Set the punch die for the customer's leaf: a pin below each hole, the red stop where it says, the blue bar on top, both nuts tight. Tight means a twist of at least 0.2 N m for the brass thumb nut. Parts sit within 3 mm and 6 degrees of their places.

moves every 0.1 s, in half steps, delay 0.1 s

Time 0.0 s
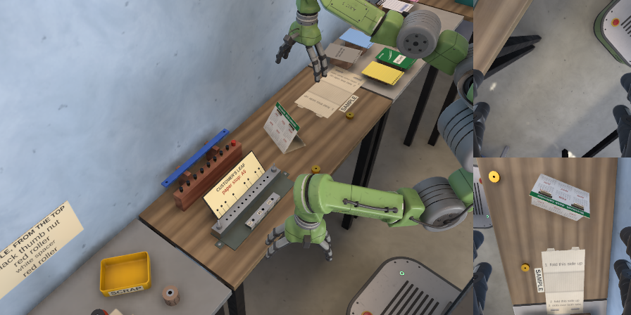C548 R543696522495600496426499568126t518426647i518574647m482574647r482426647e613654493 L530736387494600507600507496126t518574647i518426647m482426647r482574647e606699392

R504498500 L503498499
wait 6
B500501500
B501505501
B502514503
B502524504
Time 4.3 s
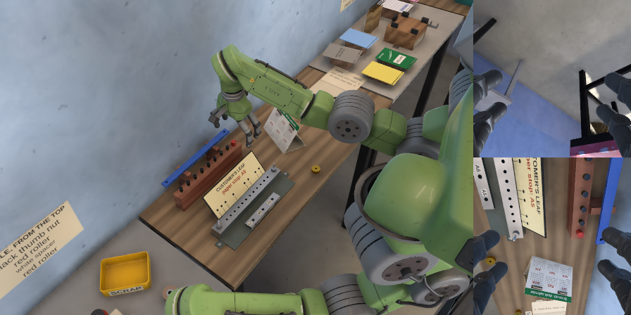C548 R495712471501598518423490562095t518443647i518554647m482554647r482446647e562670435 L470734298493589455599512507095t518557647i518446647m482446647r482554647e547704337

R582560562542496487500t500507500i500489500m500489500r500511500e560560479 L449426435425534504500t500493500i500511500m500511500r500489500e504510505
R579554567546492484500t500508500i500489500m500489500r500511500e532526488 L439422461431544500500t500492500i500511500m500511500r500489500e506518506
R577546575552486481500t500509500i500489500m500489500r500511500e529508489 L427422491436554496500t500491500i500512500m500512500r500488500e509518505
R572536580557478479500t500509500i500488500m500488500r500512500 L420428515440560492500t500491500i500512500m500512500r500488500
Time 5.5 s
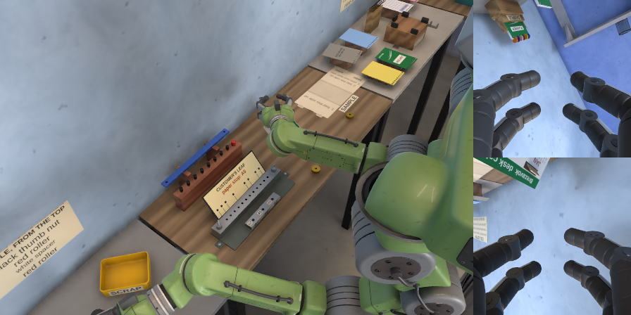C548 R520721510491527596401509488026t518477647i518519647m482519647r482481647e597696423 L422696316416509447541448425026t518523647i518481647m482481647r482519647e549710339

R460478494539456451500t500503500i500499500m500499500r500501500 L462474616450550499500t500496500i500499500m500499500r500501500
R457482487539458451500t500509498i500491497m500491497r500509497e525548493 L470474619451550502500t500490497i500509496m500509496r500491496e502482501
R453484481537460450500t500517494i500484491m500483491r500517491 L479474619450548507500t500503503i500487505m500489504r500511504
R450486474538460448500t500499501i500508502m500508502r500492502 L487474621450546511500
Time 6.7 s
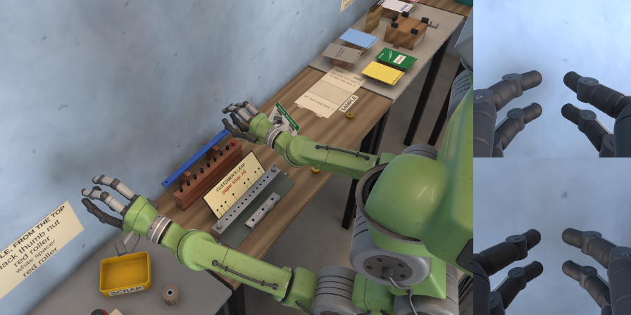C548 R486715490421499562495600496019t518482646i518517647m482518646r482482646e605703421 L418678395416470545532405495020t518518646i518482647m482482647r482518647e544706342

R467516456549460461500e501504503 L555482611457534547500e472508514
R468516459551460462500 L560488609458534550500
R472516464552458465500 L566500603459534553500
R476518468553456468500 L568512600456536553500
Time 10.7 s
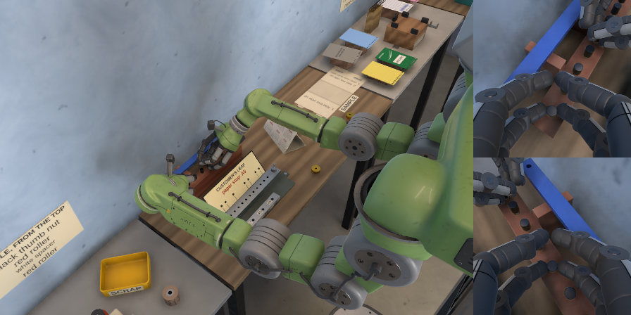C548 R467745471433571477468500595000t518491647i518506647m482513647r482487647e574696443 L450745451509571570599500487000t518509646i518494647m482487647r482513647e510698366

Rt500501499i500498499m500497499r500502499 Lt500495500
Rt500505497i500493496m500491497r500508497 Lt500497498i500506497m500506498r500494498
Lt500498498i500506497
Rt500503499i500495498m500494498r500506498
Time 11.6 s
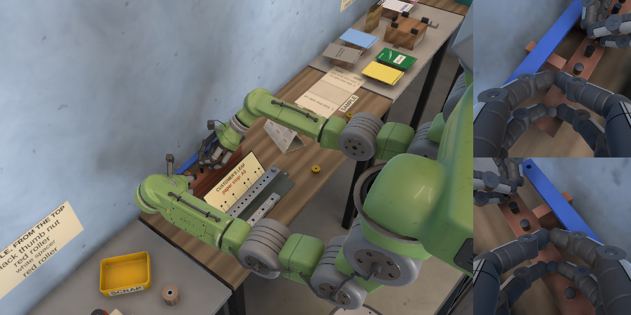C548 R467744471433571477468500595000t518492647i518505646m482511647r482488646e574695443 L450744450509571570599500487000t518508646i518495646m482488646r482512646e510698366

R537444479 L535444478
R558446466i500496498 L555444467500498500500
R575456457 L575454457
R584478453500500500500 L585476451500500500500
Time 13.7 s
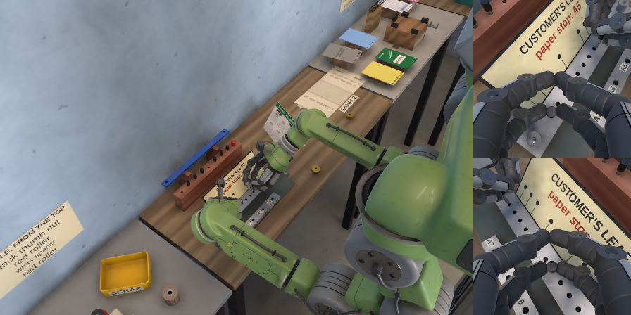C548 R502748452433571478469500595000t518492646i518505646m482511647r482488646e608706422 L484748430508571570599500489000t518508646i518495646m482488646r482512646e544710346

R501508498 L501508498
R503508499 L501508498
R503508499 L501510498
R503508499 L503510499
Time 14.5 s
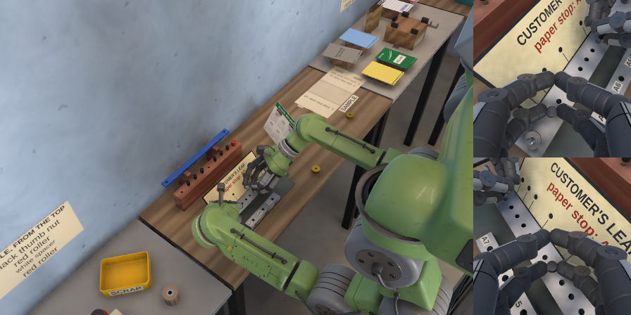C548 R502752452432571479470500595000t518492646i518505646m482511647r482488646e608707422 L484752430508571570599500489000t518508646i518495646m482488646r482512646e545711345

R503508499t500500499i500499499m500497499r500503499 L503510499t500500499i500500499m500503499r500497499
R501508498t500495500i500507500m500502499r500499499 L503508499t500505500i500493500m500499499r500502499
Rt500491501i500512501m500506500r500495500 Lt500510500i500487500m500495500r500505500
Rt500491501i500512501m500506500r500494500 Lt500509501i500487501m500494500r500506500
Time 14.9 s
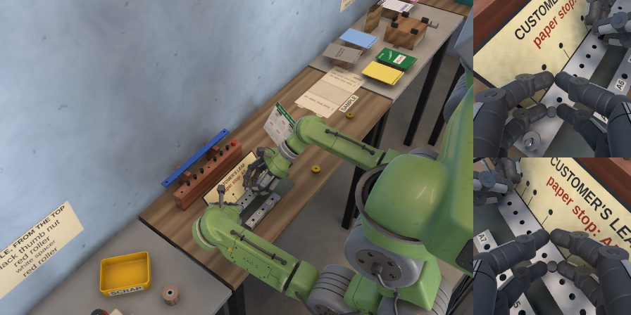C548 R502754452433571479470500595002t518489646i518507646m482513646r482487646e608708422 L484754430508571570599500489003t518511646i518492646m482487646r482513646e545711345

Li500491501
Li500497500
Rr500499500 Li500499500m500499500
R503486499 L501486498
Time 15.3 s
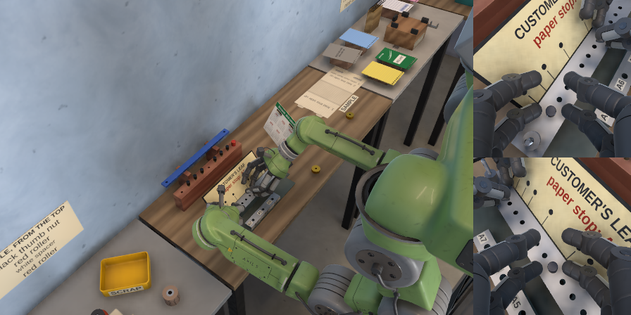C548 R502754452432571479470500595020t518482646i518517647m482518647r482482646e608708422 L484754430508571570599500489020t518518647i518482646m482482646r482518646e545711345

R500470500 L500470500
R488448509500496500500 L490448510
R474432522500494500500 L476430523
R455426539500492500500 L458426538
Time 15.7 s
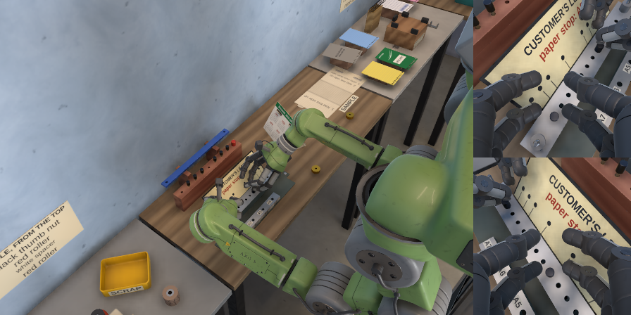C548 R500746453433571478468500595020t518482646i518518647m482518647r482482646e607706423 L482746432507571570599501489020t518518647i518482646m482482646r482518646e543710346

R442434550500490500500 L444432551
R432460560500488500500 L433458561501502498500
R424490565500488500500 L426490566
R425512564500490500500 L427512565
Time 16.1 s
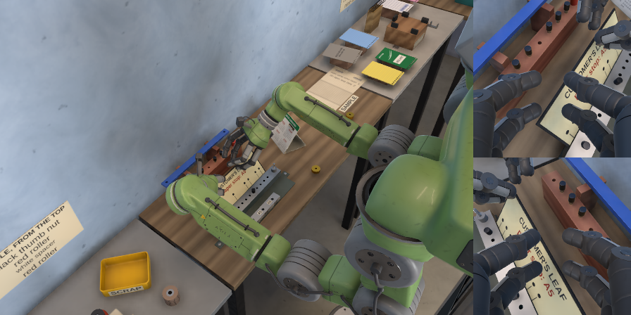C548 R487735465435571472461500592020t518482646i518518647m482518647r482482646e592699435 L469735443509571570599499488020t518518647i518482646m482482646r482518646e529703356

R434522557500492500500 L434522560499500502500
R453520543502494501500 L452522544
R471512527 L469514526
R487506511502500501500 L487506511
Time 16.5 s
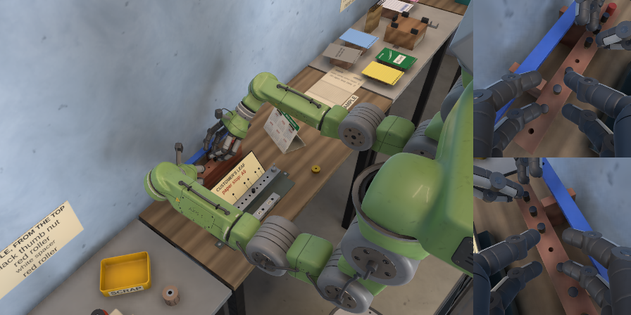C548 R473739476437571468455501589020t518482646i518518647m482518647r482482646e575691448 L456740456510571570599499487020t518518647i518482646m482482646r482518646e515697367

R499500502
hold
R503500499
hold
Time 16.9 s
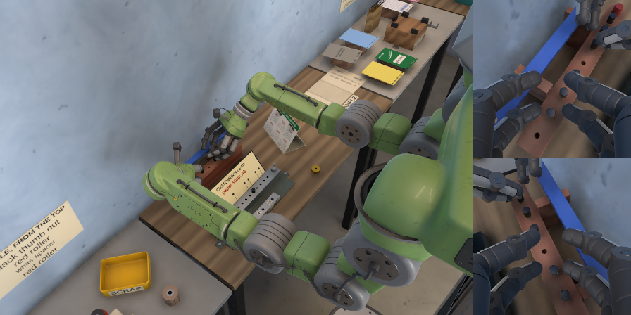C548 R472740477437571468455500589020t518482646i518518647m482518647r482482646e573690450 L455740456509571570599500488020t518518647i518482646m482482646r482518646e513696368

hold
R501502498 L501500498
L501500498
R503500499 L501500498
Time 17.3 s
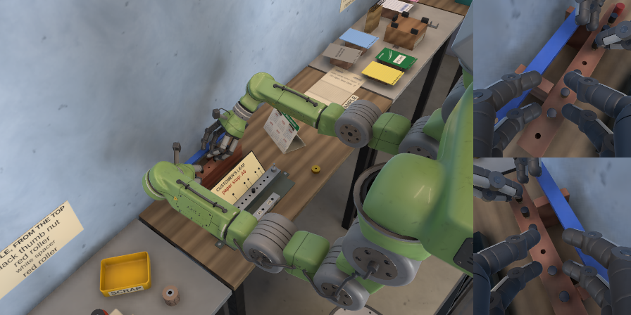C548 R472740477437571468455500589020t518482646i518518647m482518647r482482646e573690450 L455740456509571570599500488020t518518647i518482646m482482646r482518646e513696368

hold
hold
R503508499 L503510499
R503518499t500503500i500497500m500497500r500502500 L503520499t500497500i500502500m500502500r500498500
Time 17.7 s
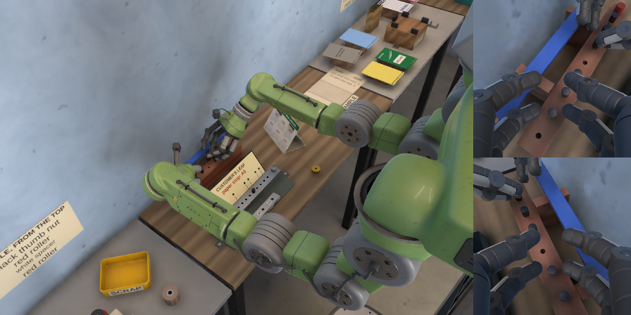C548 R472740477437571468455500589020t518482646i518518647m482518647r482482646e573690450 L454741456509571570599500488020t518518647i518482646m482482646r482518646e513696368

R503522499t500505500i500495500m500495500r500505500 L504522497t500495500i500505500m500505500r500495500
R503518499i500495500m500495500 L501518498t500495500
R504510497t500505500i500495500m500495500r500505500 L501510498t500495500i500505500m500505500r500495500
Rt500505500i500495500m500495500r500505500 Lt500495500i500505500m500505500r500495500
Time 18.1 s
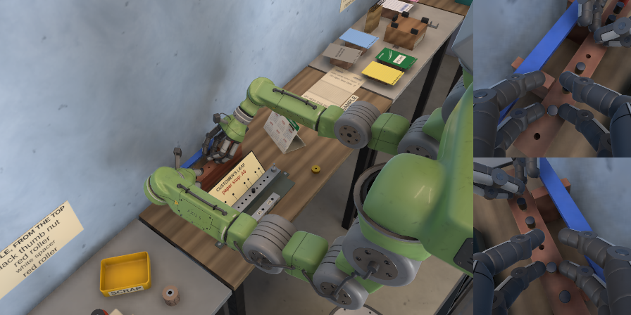C548 R472745477437571468455500589011t518486646i518513647m482514647r482486647e573692450 L454746456509571570599500488012t518514647i518486646m482486647r482514646e513698368

Rt500505500i500495500m500495500r500505500 Lt500495500i500505500m500505500r500495500
Rt500505500i500494500m500499500r500500499 Lt500495500i500505500m500501500r500500499
Rt500505500i500494499m500500499r500500499 L503498499t500495500i500505500m500500499r500500499
Rt500501500i500499499m500496499r500503499 Lt500496500i500505500m500500499
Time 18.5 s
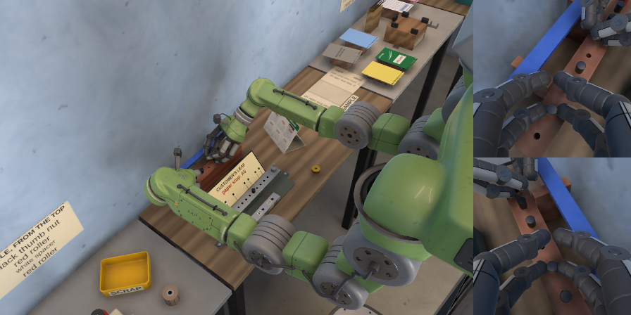C548 R472745477437571468455500589000t518492647i518508647m482512648r482487647e573692450 L454745456509571570599500488000t518507647i518491647m482487647r482513647e513698368

Rt500503498i500494497m500491497r500509498 Lt500498499i500503499m500506498r500495499
R501498498i500495497 Lt500495497i500509495m500512496r500489496
Rt500506497i500489495m500486494r500514495 Lt500498498i500504497m500507498r500493498
Rt500501499i500497498m500493497r500507497 Lr500494498
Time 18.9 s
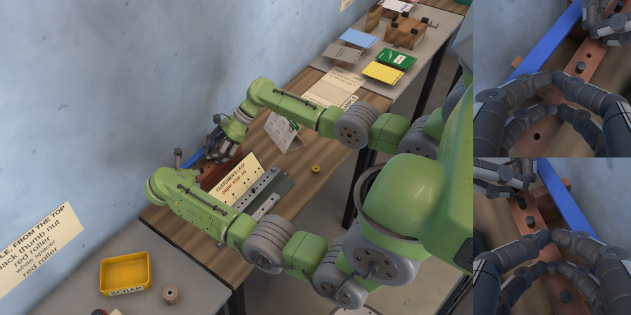C548 R472745477437571468455500589000t518493646i518506646m482511647r482488647e573692450 L454746456509571570599500488000t518506646i518494646m482489646r482512646e513698368

Ri500497499
hold
L504498497
R504496497r500507498 L504496497
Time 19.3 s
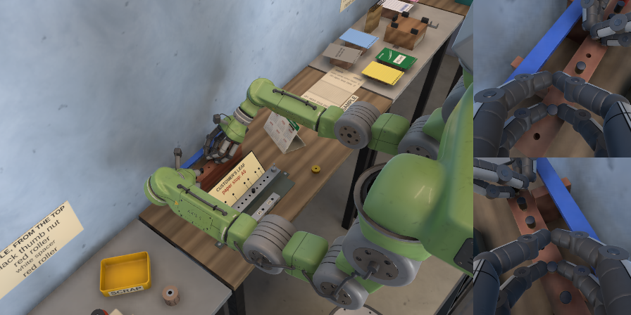C548 R472745477437571468455500589000t518493646i518506646m482511647r482488647e573692450 L454746456509571570599500488000t518506646i518493646m482489647r482513647e513698368

hold
hold
R503498499
hold
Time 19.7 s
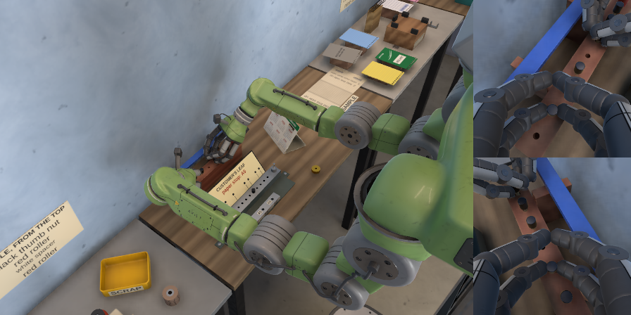C548 R472745477437571468455500589000t518493646i518506646m482511647r482488647e573692450 L455745456509571570599500488000t518506646i518493646m482489647r482513647e513698368

hold
R503484499 L503486499
R505470496 L505470496
R516454488500502500500 L517452486500502500500
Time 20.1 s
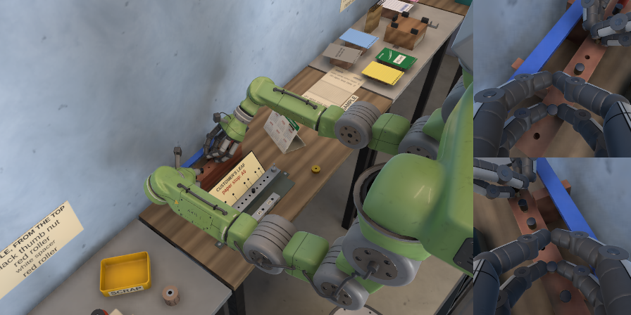C548 R472743477437571468455500589000t518493646i518506646m482511647r482488647e573692450 L455743456509571570599500488000t518506646i518493646m482489647r482513647e513698368

R533444477500504500500 L533442477502504501500
R556444462500506500500 L553444463502506501500
R571454451500508500500 L570454450500506500500
R579478446500510500500 L577476445500508500500
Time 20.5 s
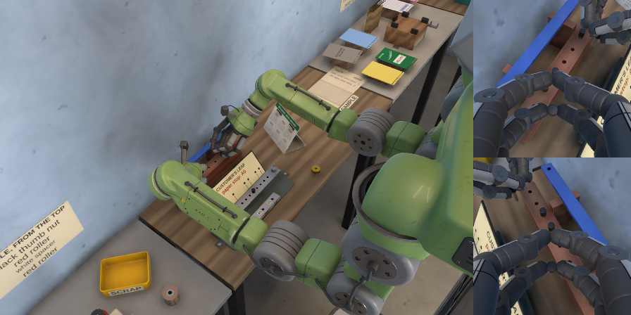C548 R480732472436571471459500591000t518493646i518506646m482511647r482488647e580693444 L463733450510571570599500485000t518506646i518493646m482489647r482513647e519698364

R580504447500510500500 L579502446500508500500
R574534450498508499500e544516467 L574534450499508497500e557534459
R567554455498508499500e568538449 L567556455499508497500e527520481
R556562462500508500500e540530470 L556564462501508498500e548530467
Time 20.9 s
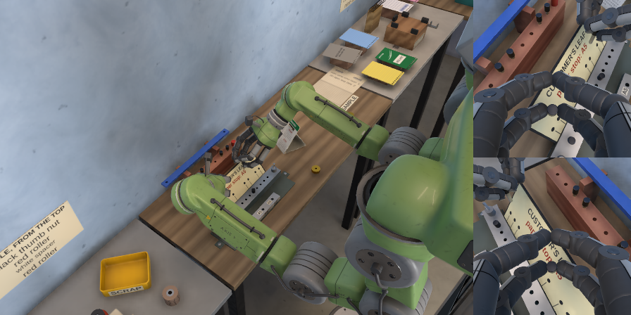C548 R496735461434571475465500594000t518493646i518506646m482511647r482488647e597698431 L479735439514571569598500480000t518506646i518493646m482489647r482513647e532703354

R545560468500506500500e527508481 L545558468e543532472
R530546480 L528544479500502500500
R515532490 L512532491
R504516497 L504518497
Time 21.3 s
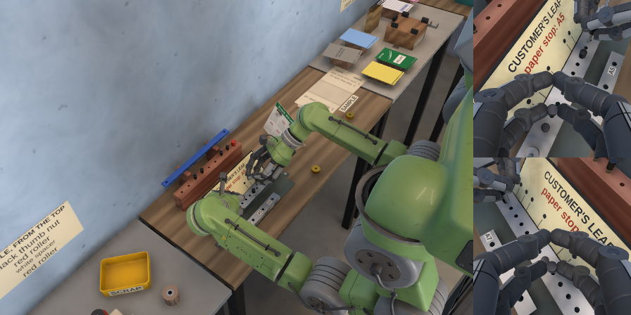C548 R504746455433571478469500595000t518493646i518506646m482511647r482488647e608702423 L487746433516570569597500477000t518506646i518493646m482489647r482513647e541708348

hold
Re503520499
Re503520499
hold
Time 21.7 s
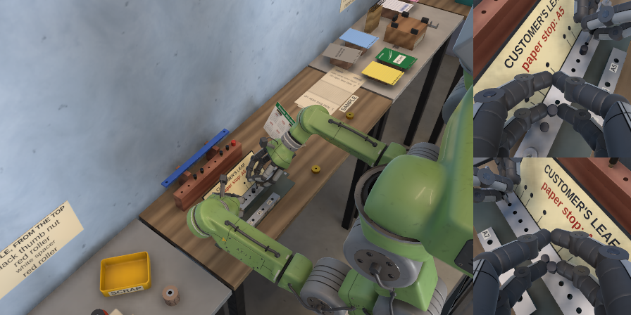C548 R504748455433571478469500595000t518493646i518506646m482511647r482488647e608703423 L487748433516571569597500477000t518506646i518493646m482489647r482513647e541709348

R503498499
L503500499
hold
hold
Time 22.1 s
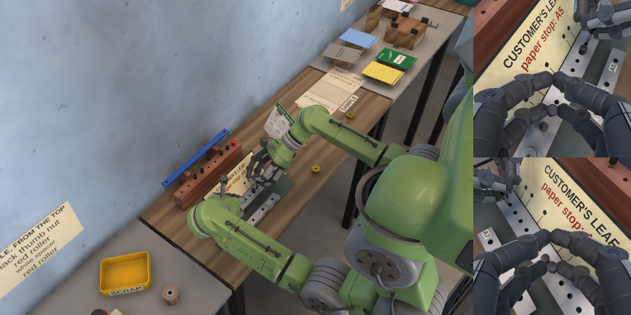C548 R504748455433571478469500595000t518493646i518506646m482511647r482488647e608704423 L487748433516571569597500477000t518506646i518493646m482489647r482513647e541709348

hold
R501502498 L500500500
R501506498499502502500 L500504500
R501508498 L500508500
R503508499 L500508500
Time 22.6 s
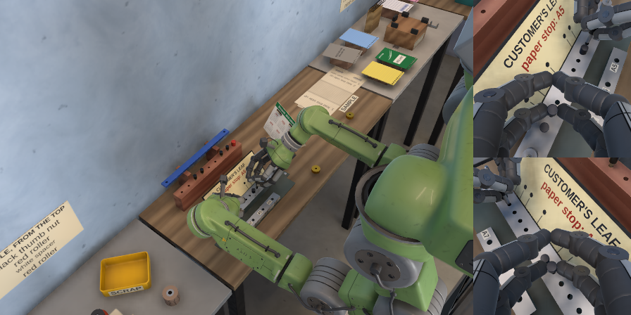C548 R504748455433571478469500595000t518493646i518506646m482511647r482488647e608705423 L487749434516571569597500477000t518506646i518493646m482489647r482513647e541709348

R503508499 L500508500
R501508498 L503508499
R501510498 L503510499
R503510499 L503510499
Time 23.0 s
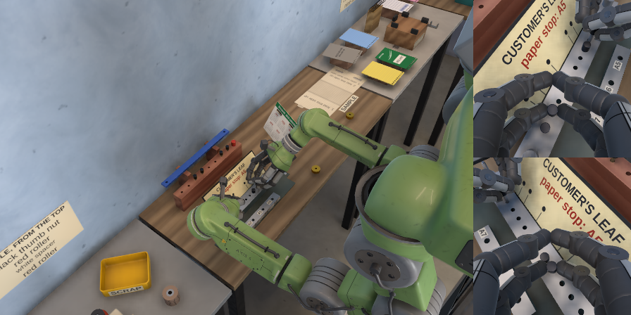C548 R504751455432570478470500595000t518493646i518506646m482511647r482488647e608705422 L486751434516571569597500477000t518506646i518493646m482489647r482513647e541710348

R503508499 L501510498
R501508498 L501510498
R501508498t500501500i500499499m500495498r500505498 L501508498t500499499i500502499m500504498r500495498
R501508498t500496500i500505500m500500499r500501498 L503508499t500505500i500496500m500499499r500500499
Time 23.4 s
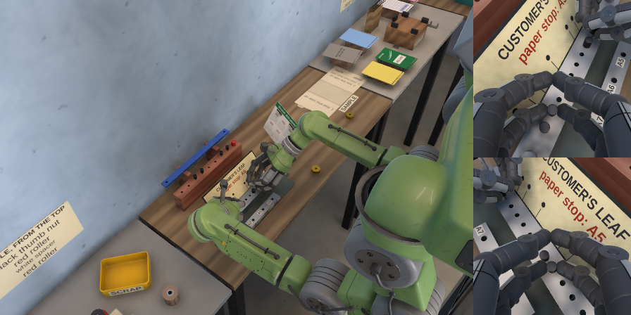C548 R504753455432571478470500595000t518493646i518506646m482511647r482488647e608706422 L486753434516571569597500477000t518506646i518493646m482489647r482513647e541710348

Rt500491501i500510501m500505500r500496500 Lt500510501i500490501m500495500r500504500
Rt500490501i500511501m500506500r500494500 Lt500511501i500489501m500494500r500505500
Rm500506500r500494500 Lm500494500r500505500
R503500499t500497500r500497500
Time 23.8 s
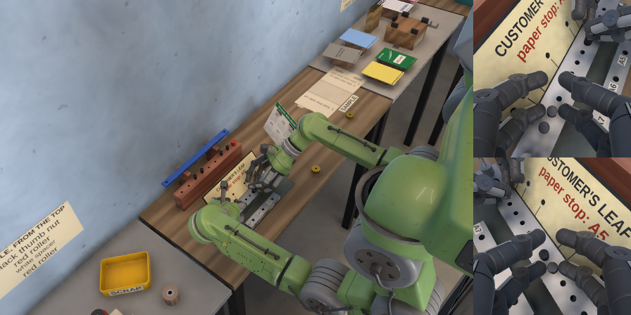C548 R504754455432571478470500595012t518485647i518514646m482515647r482485647e608706422 L487755434516571569597500477013t518515647i518486646m482485646r482515646e541711348

Rm500502500 Lm500498500
R500490500 L501490498
R500472500 L501474498
R494450510 L496452511
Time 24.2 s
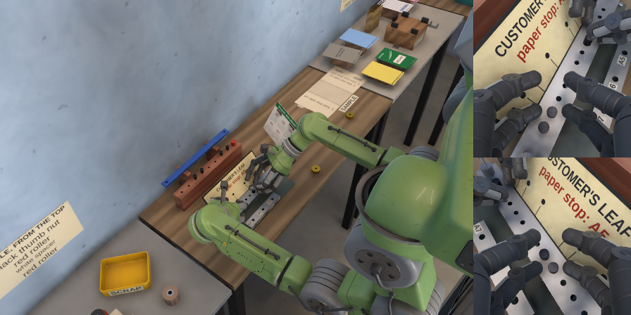C548 R504754455432570478470500595019t518482647i518518647m482518647r482482647e608706422 L487754434516571569597500477020t518518647i518482647m482482646r482518646e541710348

R485432531 L485430531500502500500
R472426551500498500500 L473424552
R460432567 L465430567499502502500
R451454580 L453452579499502502500
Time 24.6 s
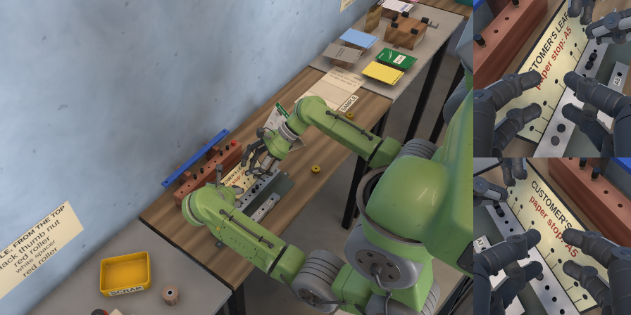C548 R501741461432570478469500595019t518482647i518518647m482518647r482482647e603702427 L483741440517570569597500476021t518518647i518482647m482482646r482518646e535706353

R443484585 L445482586500504500500
R442510582501498498500 L443508585
R446522575 L447522578
R458520559 L460524560
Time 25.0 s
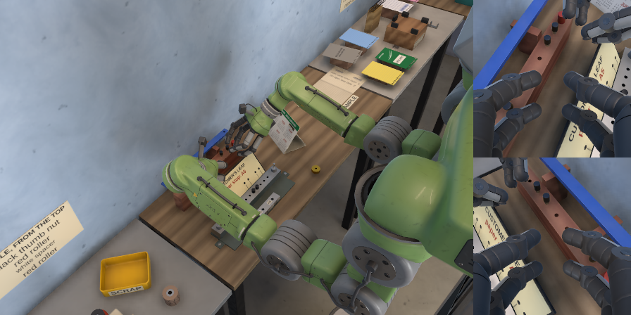C548 R489736479433571477468501595020t518482647i518518647m482518647r482482647e588696442 L472736458519571568597499474021t518518647i518482647m482482646r482518646e520698367

R473514540 L474516538501500503500
R489508519 L487508518
R498502503
L502500497
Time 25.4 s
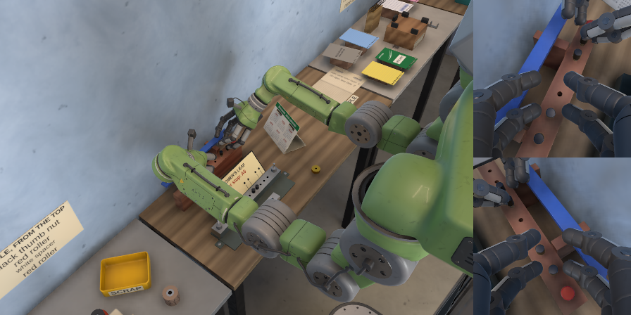C548 R481740490434571477468501595020t518482647i518518647m482518647r482482647e580692451 L465740468519571568596500473021t518518647i518482647m482482646r482518646e512693375

hold
L499500497500500500500
hold
hold
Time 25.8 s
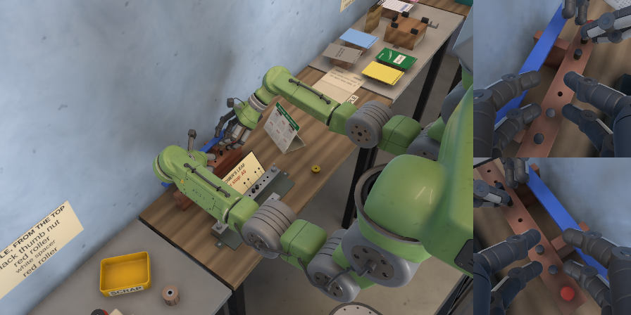C548 R481740489433571477468500595020t518482647i518518647m482518647r482482647e580692451 L465740468518571568596500474021t518518647i518482647m482482646r482518646e512694375

R501500498 L503498499
R501500498
hold
hold
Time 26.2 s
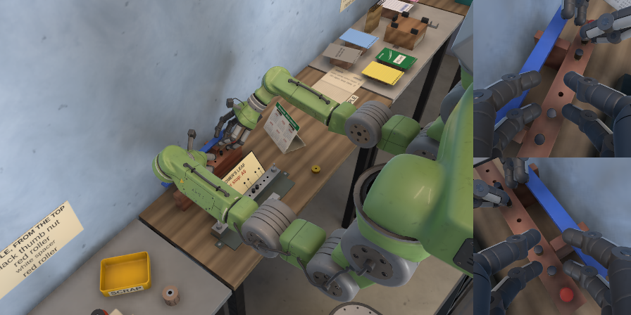C548 R481740490433571477468500595020t518482647i518518647m482518647r482482647e580692451 L465740468519571568596500474021t518518647i518482647m482482646r482518646e512694375

R504508497 L501508498
R504518497t500503500i500497500m500497500r500503500 L502518497t500496500i500503500m500502500r500498500
R504522497t500505500i500495500m500494500r500505500 L502522497t500494500i500505500m500504500r500496500
R501518498t500505500i500495500r500506500 L501520498i500505500r500496500
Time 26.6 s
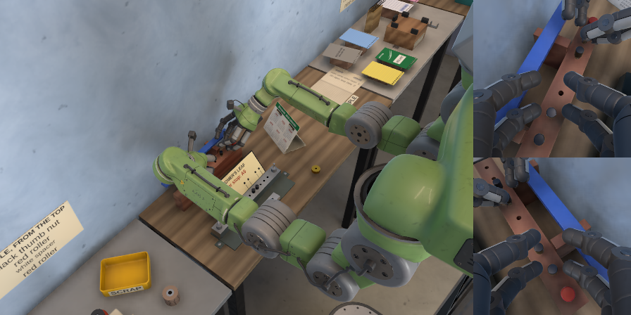C548 R481742489433571477468500595019t518483647i518517647m482518647r482482647e580693451 L465742468519571568596500473020t518518647i518482647m482482646r482518646e512694375

R501512498t500505500i500495500m500494500r500506500 L501510498t500494500i500505500m500504500r500496500
Rt500505500i500495500m500494500r500506500 Lt500494500i500505500m500504500r500496500
Rt500505500i500495500m500499500r500501500 Lt500494500i500505500m500504501r500496501
Rt500505500i500495500 Lt500494499i500506499m500504500r500496500
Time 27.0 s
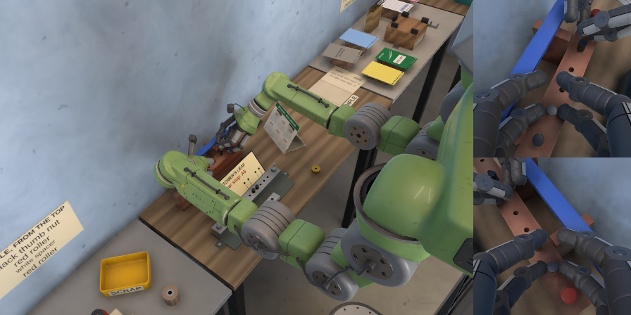C548 R481745489433571477468500595005t518490647i518511647m482512648r482488648e580694451 L465745468519571568596500474004t518509647i518489647m482487646r482513646e512695375

Rt500505500i500494500 Lt500496500i500506500m500500499r500500499
R503498499t500502499i500497499m500493498r500507498 Lt500499500i500502500m500503499r500497499
Rt500505497i500491495m500487495r500513495 Lt500496498i500506497m500509497r500491497
Lt500497498i500505497m500507498r500493498
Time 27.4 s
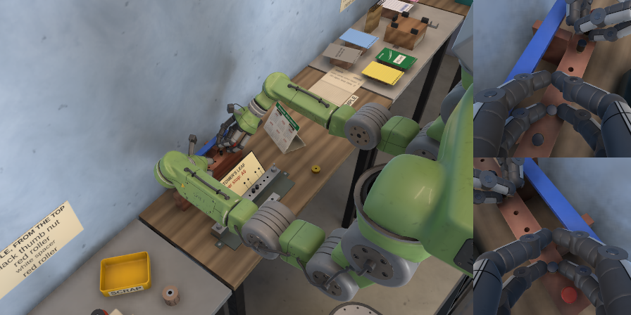C548 R481745489433571477468500595000t518494647i518507647m482513647r482488647e580694451 L465745468518571568596500474000t518506647i518492647m482487647r482513647e512695375

Rt500501499i500497498m500493497r500507497
Rt500501499 Li500504498
hold
hold
R502496497
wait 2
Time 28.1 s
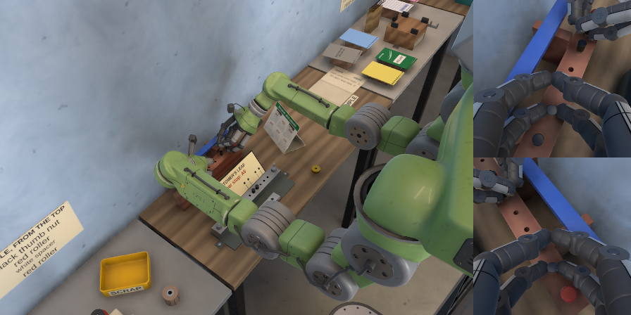C548 R481745489433571477468500595000t518493646i518506646m482512647r482488647e580694451 L465745468519571568596500474000t518505646i518493646m482488647r482512647e512695375

hold
R503484499 L501486498
R505470496 L504470497
R517454486499498502500 L516452488500498500500
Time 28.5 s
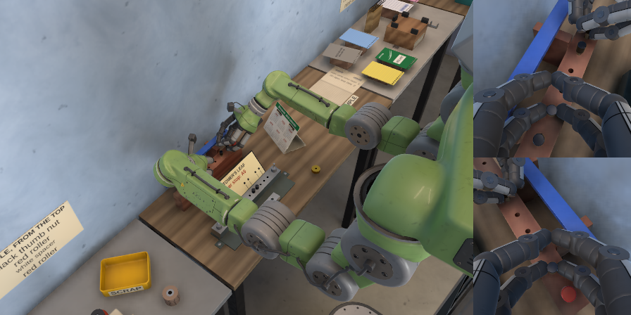C548 R481743489433571477468500595000t518493646i518506646m482512647r482488647e580693451 L465744468518571568596500474000t518505646i518493646m482488647r482512647e512695375

R532444476499496502500 L532442476500496500500i500503499
R553444463500496500500e537510470 L551444458501494498500
R570454450500494500500e548518460 L567454446501492498500e562532450
R576478442500492500500 L576478442500490500500i500503498
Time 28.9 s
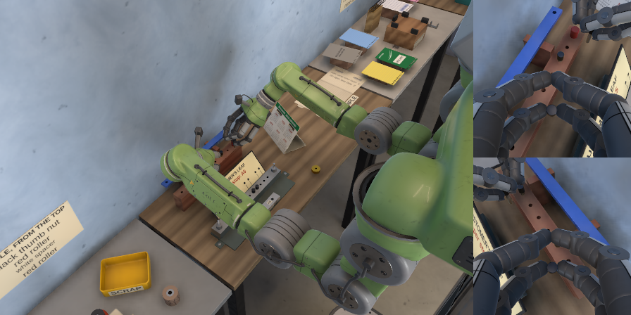C548 R492731482433571476465500594000t518493646i518506646m482512647r482488647e589695443 L474731460515571569598500479000t518505646i518492646m482488647r482512647e523698367

R577504440500492500500 L579506441500490500500
R572532446500492500500 L572532446501490498500
R563554453497492501500 L561554452501492498500
R554562461498492499500 L552562460501492498500
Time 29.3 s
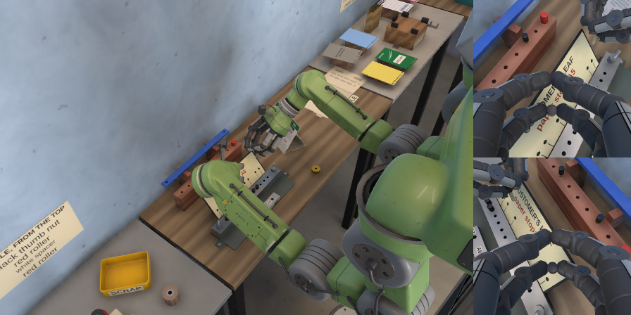C548 R506735472434571473461499592000t518493646i518506646m482512647r482488647e599699435 L488735450510571570599500486000t518505646i518492646m482488647r482512647e536704357

R544560467498494499500 L544560467500494500500
R525546480 L527548481
R512532491500498500500 L512534491i500504499
R504516497 L502516497
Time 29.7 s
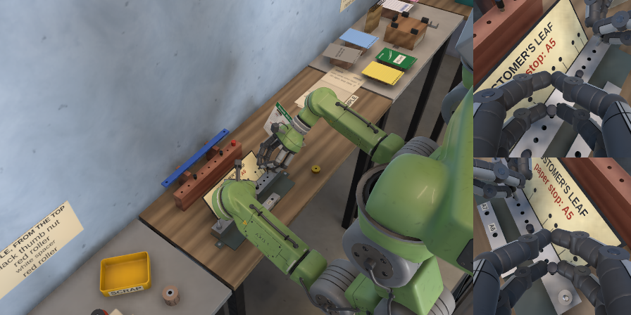C548 R513746466435570470458500591000t518493646i518506646m482512647r482488647e606703428 L495747444507571570599501489000t518505646i518492646m482488647r482512647e546710348

hold
R501500498
hold
hold
